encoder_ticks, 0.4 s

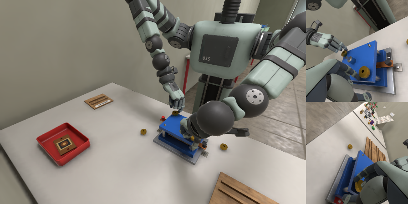R joints 135 27 27 134 3 5 -72, 369 -66 880, 0 -1 -100, 35 94 0, 21, tips 13 16 104, 12 62 105, 6 37 62, -8 34 55. L joints 112 3 24 64 -18 -74 -111, 507 56 879, -1 1 -100, 75 66 0, 20, tips 12 -16 104, 13 -62 105, 5 -36 62, -8 -34 55. Torso joints 683. Base. Camera 853 128 1239, -71 -45 -54, -55 84 2
3583,2354,2360,3572,2083,2108,1233,21,13,16,104,12,62,105,6,37,62,-8,34,55,3318,2087,2316,2772,1841,1211,786,20,12,-16,104,13,-62,105,5,-36,62,-8,-34,55,683,0,0,2048

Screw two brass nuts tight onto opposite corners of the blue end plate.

3561,2329,2375,3506,2079,2070,1244,20,13,16,104,12,62,105,6,37,61,-8,34,55,3367,2096,2291,2879,1827,1272,783,20,13,-16,104,13,-62,105,5,-36,61,-8,-34,56,683,0,0,2048
